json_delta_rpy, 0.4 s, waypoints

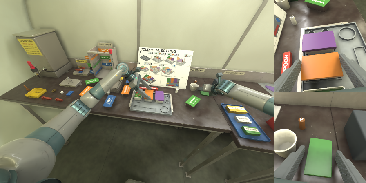R 815 -413 20, 73 -11 -68, -15 -99 0, 76. L 678 17 50, 2 -71 -70, -100 -2 -1, 94. Base. Camera 134 13 544, 74 12 -66, 17 -99 0

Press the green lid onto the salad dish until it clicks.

{"right": {"position": {"x": 1.2, "y": -0.1, "z": -0.8}, "rotation": {"roll": -0.5, "pitch": 0.0, "yaw": 0.0}, "grip": 0.43}, "left": {"position": {"x": -0.2, "y": -1.4, "z": -18.6}, "rotation": {"roll": 1.3, "pitch": 0.5, "yaw": 0.0}, "grip": 0.66}}
